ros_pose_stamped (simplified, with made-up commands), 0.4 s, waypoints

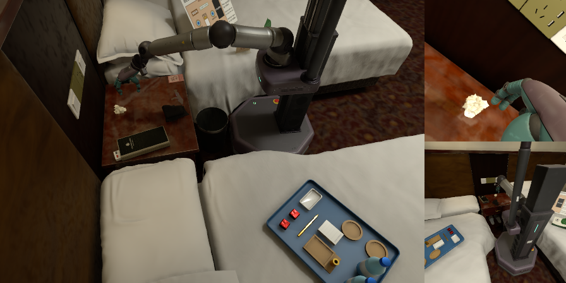R 798 66 669, 8 1 -100, 99 13 8, 68, tips 15 5 124, 24 88 125, 6 88 125, -10 40 66, -21 39 59. Base. Camera 476 1063 1546, -5 -59 -80, -100 9 -1
pose: {position: {x: 0.7977, y: 0.0656, z: 0.6689}, orientation: {x: 0.660, y: 0.751, z: 0.031, w: 0.026}}
gripper: {position: 0.0676}
thumb: {thumb_x: 0.0152, thumb_y: 0.0054, thumb_z: 0.1244}
index: {index_x: 0.0238, index_y: 0.0881, index_z: 0.1253}
middle: {middle_x: 0.0060, middle_y: 0.0878, middle_z: 0.1248}
ring: {ring_x: -0.0101, ring_y: 0.0401, ring_z: 0.0662}
little: {little_x: -0.0211, little_y: 0.0390, little_z: 0.0594}
base: {forward: 0.0000, left: 0.0000, turn_left: 0.000}

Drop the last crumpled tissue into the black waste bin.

pose: {position: {x: 0.8733, y: 0.0892, z: 0.6597}, orientation: {x: 0.668, y: 0.743, z: 0.038, w: 0.034}}
gripper: {position: 0.0671}
thumb: {thumb_x: 0.0153, thumb_y: 0.0054, thumb_z: 0.1244}
index: {index_x: 0.0238, index_y: 0.0883, index_z: 0.1253}
middle: {middle_x: 0.0060, middle_y: 0.0880, middle_z: 0.1249}
ring: {ring_x: -0.0101, ring_y: 0.0402, ring_z: 0.0657}
little: {little_x: -0.0208, little_y: 0.0389, little_z: 0.0595}
